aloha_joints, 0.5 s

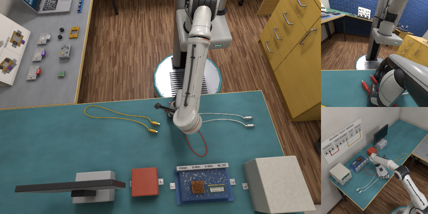R joints 14 54 67 -51 124 158, 555 -202 -2, -16 -31 -94, -89 46 0, 10, tips 25 44 154, 25 89 156, 9 62 105, -14 57 94, -30 55 85. Torso joints 465. Base. Camera 961 -253 841, -44 -1 -90, 7 100 -4
[0.246, 0.942, 1.163, -0.891, 2.172, 2.764, 0.07, 0.025, 0.044, 0.154, 0.025, 0.089, 0.156, 0.009, 0.062, 0.105, -0.014, 0.057, 0.094, -0.030, 0.055, 0.085, 0.465, 0.000, 0.000, 0.000]

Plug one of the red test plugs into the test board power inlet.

[0.247, 0.942, 1.163, -0.891, 2.170, 2.762, 0.02, 0.025, 0.049, 0.155, 0.025, 0.085, 0.157, 0.009, 0.062, 0.105, -0.014, 0.057, 0.094, -0.030, 0.056, 0.084, 0.465, 0.000, 0.000, 0.000]
